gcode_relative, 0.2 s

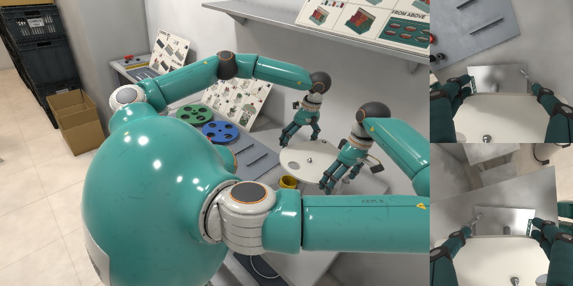R 434 -262 217, 0 -1 -100, -98 22 0, 104, tips 0 -61 145, 12 60 147, -12 60 147. L 503 -65 215, 0 1 -100, 90 -43 -1, 104, tips 0 61 145, 12 -60 147, -12 -60 147. Base. Camera -203 -383 748, 53 58 -62, 76 -65 4

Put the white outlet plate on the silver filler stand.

T1 G91 G1 X0.8 Y0.5 Z-3.6 A0.0 B0.0 C0.0 S105.0
T1 M100 (thumb) 0.0 -0.2 1.3
T2 G91 G1 X-0.1 Y0.0 Z-4.7 A0.0 B0.0 C0.0 S103.7
